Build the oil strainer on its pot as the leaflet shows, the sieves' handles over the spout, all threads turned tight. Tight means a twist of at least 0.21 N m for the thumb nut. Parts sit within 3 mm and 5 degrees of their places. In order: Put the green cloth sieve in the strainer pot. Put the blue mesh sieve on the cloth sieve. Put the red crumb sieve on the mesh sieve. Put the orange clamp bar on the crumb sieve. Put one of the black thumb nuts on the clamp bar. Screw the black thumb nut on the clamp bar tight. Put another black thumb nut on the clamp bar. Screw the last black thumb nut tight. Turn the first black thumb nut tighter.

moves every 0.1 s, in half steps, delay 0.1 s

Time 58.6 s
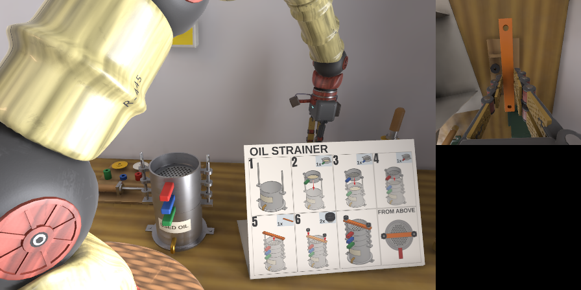C526 R576598437501600501507499600021e517477364

R395414492
R389422488
R382432482
R380440477497500503500
R381444470
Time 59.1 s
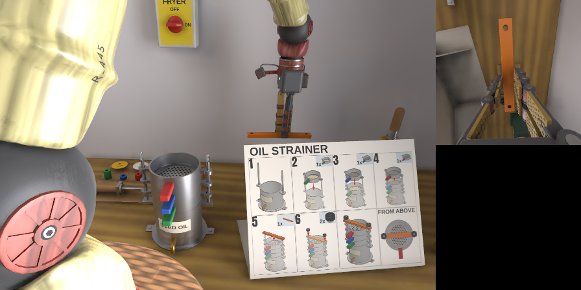C526 R549578435501600501505499600021e499457356

R382446463
R384446456
R387444448499502503500
R391446442
R394448434
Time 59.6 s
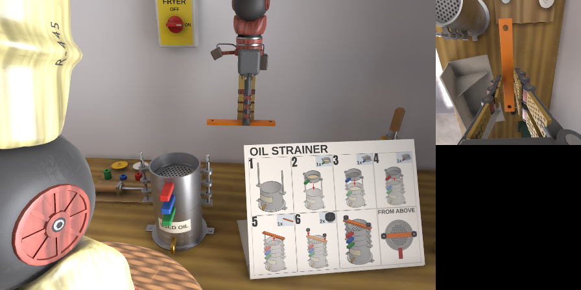C526 R520564426501600501506499600021e482441342

R398452428
R402454422499502503500
R403464415
R406478411
R416506414
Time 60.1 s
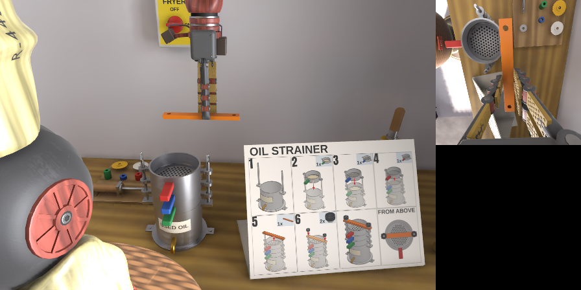C526 R493553407501600501507499600021e467430320

R430532425
R453558450497498503500
R477566475
R493554490
R500528494
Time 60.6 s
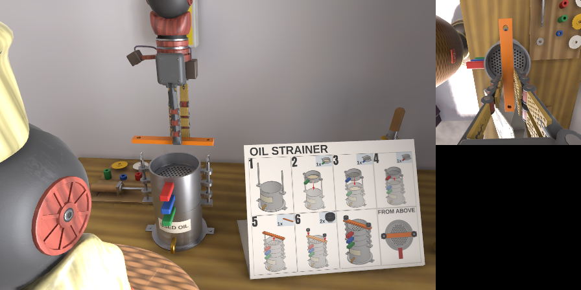C526 R478564392499600500507500600021e463429311

R500508494
R500498494
hold
hold
hold
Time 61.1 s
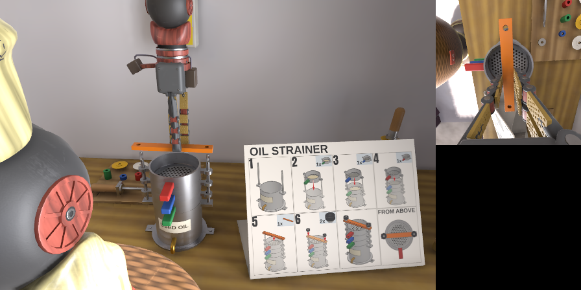C526 R477567392499600500507500600021e463430313

hold
R503496497
R505496496
hold
R504498498
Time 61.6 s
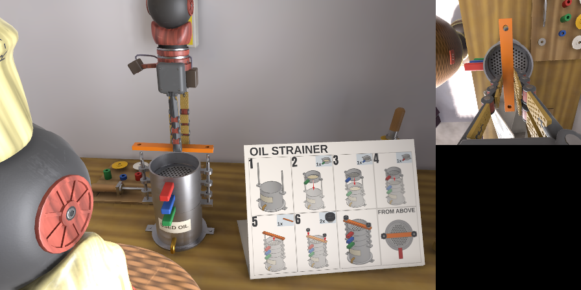C526 R478567392499600500507500600021e463430313

hold
Re502492510
hold
hold
R500500496
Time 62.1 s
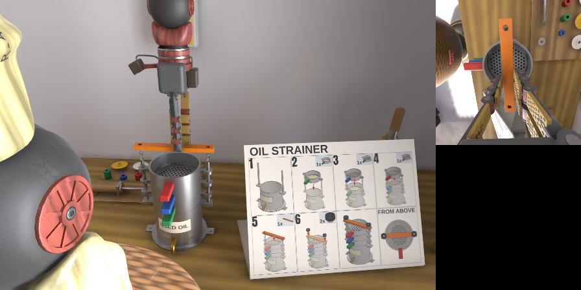C526 R478567392499600500507500600021e463429314

R503504497499502498500
R503508497
R501508497
R501510497
R501510497
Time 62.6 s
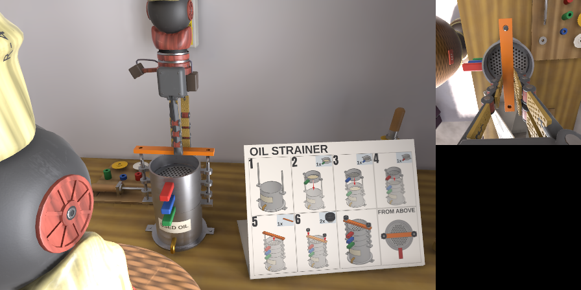C526 R478569392500600499508501600021e463430315

R501506497
R501500497
hold
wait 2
R501512497
R502524499
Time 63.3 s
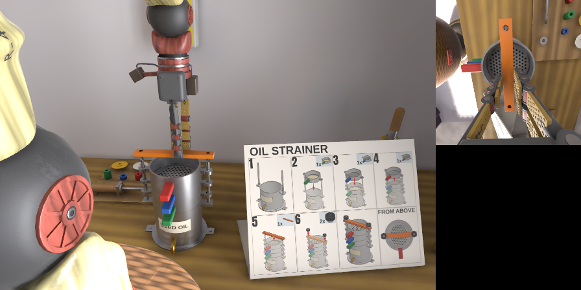C526 R478571392500600500507500600021e464430316

R502528499
R502518499
R500508496
hold
hold
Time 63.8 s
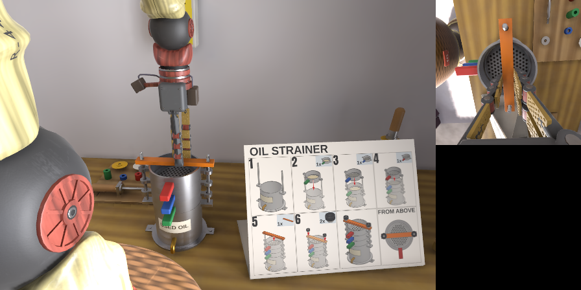C526 R478576392500600499507501600021e464432320

hold
R502498499500500500521
hold
hold
R501498497
hold
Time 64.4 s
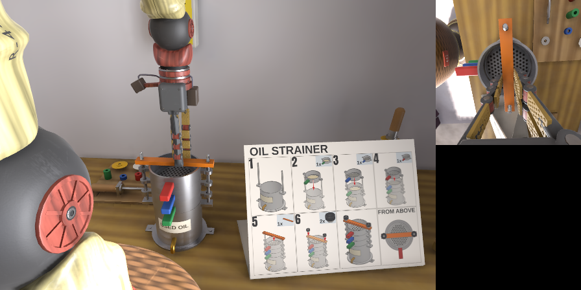C526 R478576392500600500508500600025e464432320

hold
hold
hold
R501492497
R502474499
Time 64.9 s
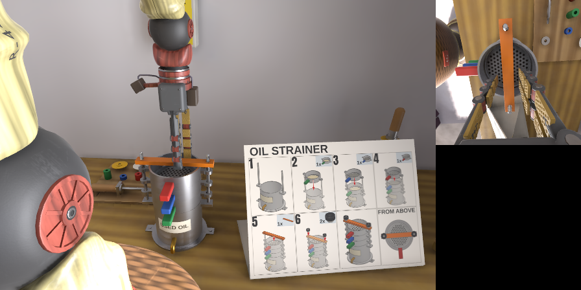C526 R478577392500600499508501600042e464432320

R508454508
R522458532502502499500
R537478562
R553504590498498501500
R564520605498492501500
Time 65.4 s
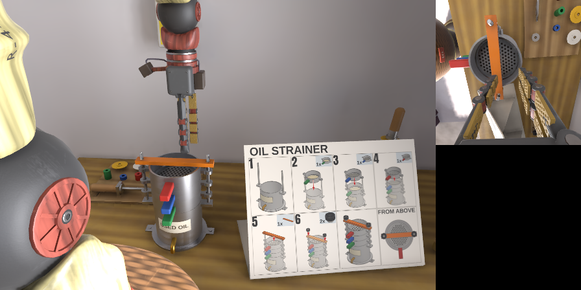C526 R483569401500600500508500600042e465431321

R570530605500488500500
R574532599502486499500
R581534590504486498500
R590536584504486498500
R598538574504488498500
